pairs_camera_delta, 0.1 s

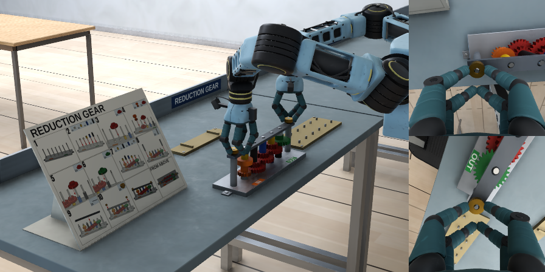R 259 -62 1986, 0 94 34, -100 -3 8, 19, tips 18 -18 130, 19 17 131, -19 6 127, -19 -7 127. L 93 36 1712, 0 94 34, 64 -26 73, 19, tips 19 18 131, 19 -18 131, -19 -6 127, -19 7 127. Base. Camera 733, 0 -94 -34

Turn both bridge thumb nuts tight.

R: position x=+7 y=+0 z=-1 rotation rx=+0.1 ry=+19.3 rz=+6.8 grip=-15 thumb thumb_x=+1 thumb_y=+9 thumb_z=-3 index index_x=+0 index_y=-15 index_z=-6 middle middle_x=+0 middle_y=-3 middle_z=-2 ring ring_x=+0 ring_y=+3 ring_z=-1 | L: position x=-5 y=+1 z=-5 rotation rx=+0.1 ry=+20.7 rz=+7.3 grip=-15 thumb thumb_x=+0 thumb_y=-10 thumb_z=-4 index index_x=+0 index_y=+15 index_z=-5 middle middle_x=+0 middle_y=+3 middle_z=-2 ring ring_x=+0 ring_y=-3 ring_z=-1 | base forward=+0 left=+0 turn_left=+0.0
